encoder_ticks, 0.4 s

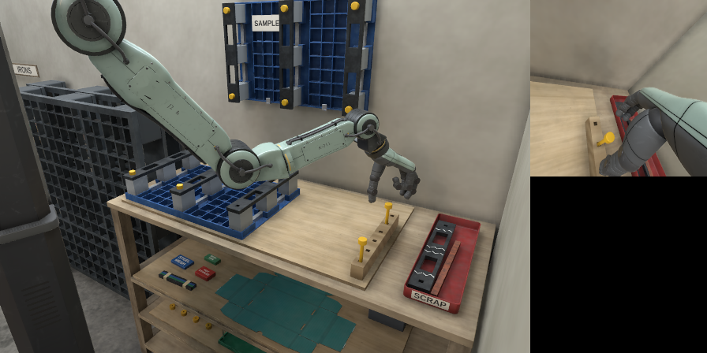R joints 15 33 73 -3 -69 4, 773 -171 951, 0 0 -100, 95 -32 0, 88, tips 19 1 149, 30 108 150, 8 108 150, -13 48 80. Torso joints 729. Base. Camera -75 -790 1447, 51 76 -40, 83 -56 -3
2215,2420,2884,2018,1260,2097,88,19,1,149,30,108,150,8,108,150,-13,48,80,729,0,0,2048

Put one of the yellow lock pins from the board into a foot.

2214,2417,2863,2017,1284,2099,56,19,17,149,31,90,150,8,90,150,-13,48,79,729,0,0,2048
